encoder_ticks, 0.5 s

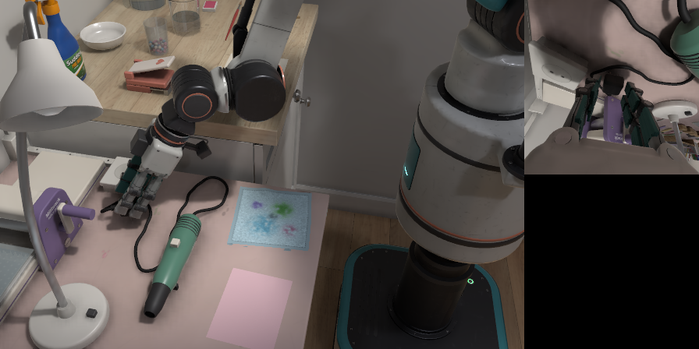R joints -25 51 159 -1 57 2, 662 294 57, 50 22 -84, -40 92 0, 46. Torso joints 108. Camera 278 893 724, 16 -72 -68, -98 -22 0
1760,2623,3863,2036,2693,2070,46,108

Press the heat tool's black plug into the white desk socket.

1760,2622,3861,2035,2695,2070,8,108
